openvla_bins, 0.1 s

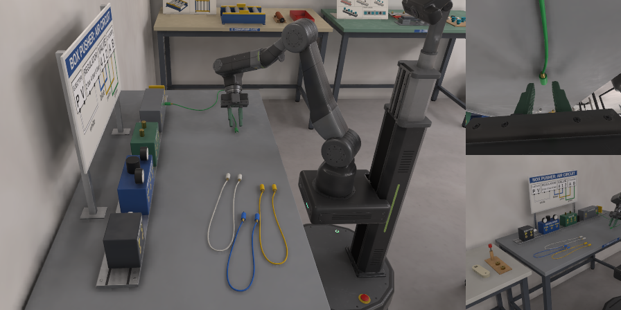R 12 -128 1633, 7 99 -13, 99 -5 13, 29. Base. Camera 791, 3 -85 -53

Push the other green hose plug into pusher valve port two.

128 131 129 128 128 128 66 128 128 128
